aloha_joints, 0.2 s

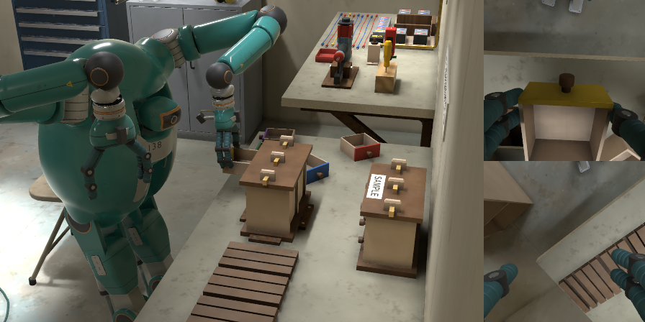R joints 101 108 -73 103 111 -103 -44, 352 -464 284, 1 0 -100, 42 91 0, 98, tips 0 -58 146, 12 56 147, -12 57 147. L joints 107 51 -89 131 90 -76 22, 323 76 104, 12 2 -99, -17 99 0, 82, tips 0 51 146, 12 -49 147, -12 -49 147. Torso joints 479. Base. Camera 1092 -1368 885, -41 80 -44, 90 45 -2
[1.874, 0.889, -1.546, 2.294, 1.563, -1.323, 0.392, 0.65, 0.000, 0.051, 0.146, 0.012, -0.049, 0.147, -0.012, -0.049, 0.147, 1.763, 1.881, -1.266, 1.800, 1.943, -1.804, -0.770, 0.78, 0.000, -0.058, 0.146, 0.012, 0.056, 0.147, -0.012, 0.057, 0.147, 0.479, 0.000, 0.000, 0.000]

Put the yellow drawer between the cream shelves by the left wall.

[1.922, 0.750, -1.529, 2.175, 1.602, -1.327, 0.416, 0.54, 0.000, 0.018, 0.141, 0.012, -0.022, 0.144, -0.012, -0.022, 0.144, 1.770, 1.887, -1.260, 1.803, 1.946, -1.809, -0.768, 0.78, 0.000, -0.058, 0.146, 0.012, 0.056, 0.146, -0.012, 0.057, 0.147, 0.477, 0.000, 0.000, 0.000]
